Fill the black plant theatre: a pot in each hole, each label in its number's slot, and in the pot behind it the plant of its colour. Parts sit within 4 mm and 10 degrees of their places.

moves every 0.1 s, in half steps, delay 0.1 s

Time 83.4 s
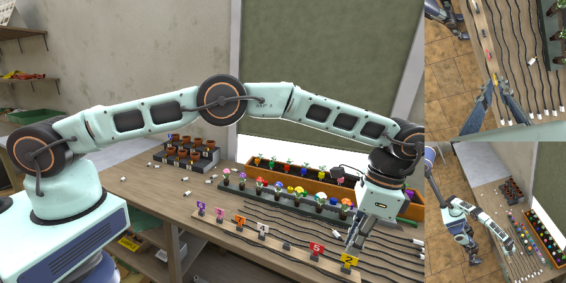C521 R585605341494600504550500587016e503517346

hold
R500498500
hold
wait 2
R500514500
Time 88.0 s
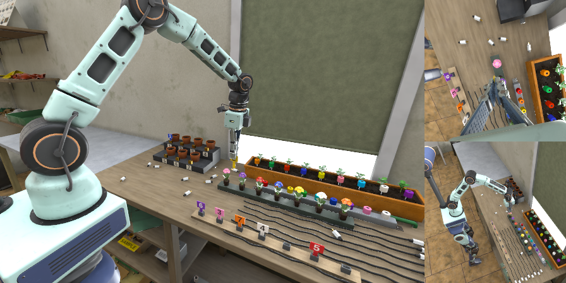C521 R520584433497600508549495587002e459470385

hold
hold
hold
B500504501
B501509502
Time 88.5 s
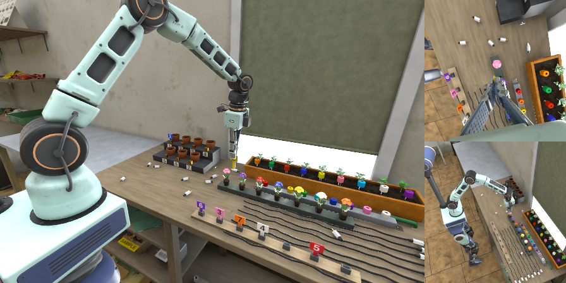C521 R520584433496600509549494587002e458470385

B501510502
R499500501499500499500
hold
hold
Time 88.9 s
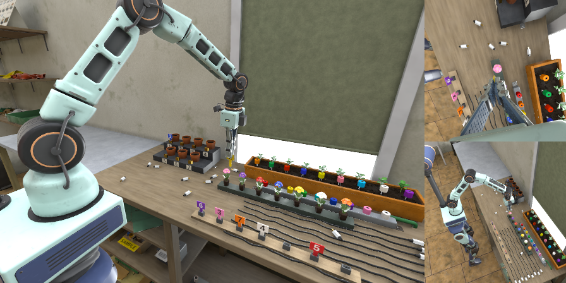C521 R517584436497600508549495587002e456470387

R500500500
hold
hold
hold
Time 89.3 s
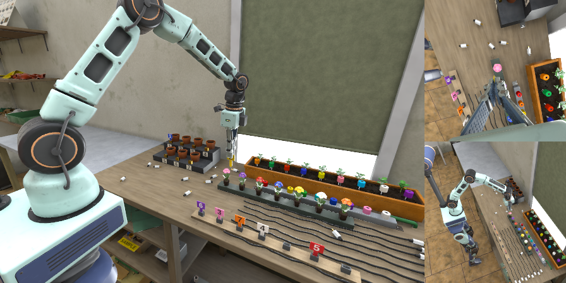C521 R517584435497600508549495587002e456470387

R493500510
R482500524
R468500547
R454498567
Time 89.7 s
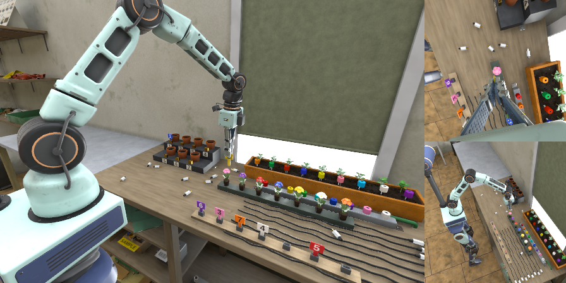C521 R515584439497600508549495587002e455470388

R444498580
R436498588503500500500
R434500590
R437498590
